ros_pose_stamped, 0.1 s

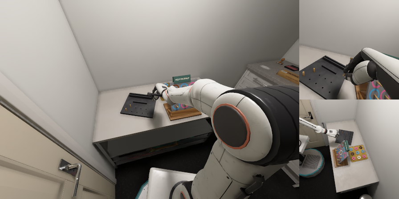R 633 216 215, 21 32 -93, 97 6 24, 0, tips 21 56 177, 34 73 178, 9 75 178, -14 59 85, -31 57 77. Base. Head 8 45. Camera 23 168 799, 71 9 -70, 13 -99 0
pose: {position: {x: 0.6330, y: 0.2162, z: 0.2151}, orientation: {x: -0.660, y: -0.726, z: -0.191, w: 0.030}}
gripper: {position: 0.0000}
thumb: {thumb_x: 0.0212, thumb_y: 0.0561, thumb_z: 0.1769}
index: {index_x: 0.0338, index_y: 0.0729, index_z: 0.1785}
middle: {middle_x: 0.0088, middle_y: 0.0753, middle_z: 0.1782}
ring: {ring_x: -0.0143, ring_y: 0.0590, ring_z: 0.0853}
little: {little_x: -0.0310, little_y: 0.0571, little_z: 0.0773}
base: {forward: 0.0000, left: 0.0000, turn_left: 0.000}
head: {pan: 0.135, tilt: 0.777}

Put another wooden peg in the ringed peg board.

pose: {position: {x: 0.6355, y: 0.1684, z: 0.2353}, orientation: {x: -0.662, y: -0.709, z: -0.240, w: 0.013}}
thumb: {thumb_x: 0.0215, thumb_y: 0.0605, thumb_z: 0.1755}
index: {index_x: 0.0330, index_y: 0.0702, index_z: 0.1775}
middle: {middle_x: 0.0086, middle_y: 0.0732, middle_z: 0.1769}
ring: {ring_x: -0.0144, ring_y: 0.0593, ring_z: 0.0852}
little: {little_x: -0.0304, little_y: 0.0571, little_z: 0.0771}
base: {forward: 0.0001, left: 0.0000, turn_left: 0.000}
